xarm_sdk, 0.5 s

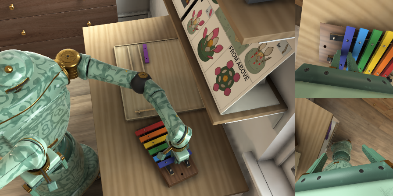R 417 -141 290, 0 0 -100, 0 -100 0, 110. L 652 257 70, 0 0 -100, -89 46 0, 21. Base. Camera 867 -207 1206, -35 46 -82, 79 61 0
right.set_servo_cartesian([417.3, -140.6, 290.2, 180.0, 0.1, 0.0])
right.set_gripper_position(850)
left.set_servo_cartesian([652.5, 257.5, 70.2, 179.9, 0.1, -117.1])
left.set_gripper_position(162)
base.move(0.0, 0.0, 0.0)

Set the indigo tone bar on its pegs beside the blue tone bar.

right.set_servo_cartesian([417.2, -140.6, 290.2, 180.0, 0.1, 0.0])
left.set_servo_cartesian([652.6, 257.5, 63.2, 179.9, 0.0, -117.0])
left.set_gripper_position(0)
base.move(0.0, 0.1, 0.0)
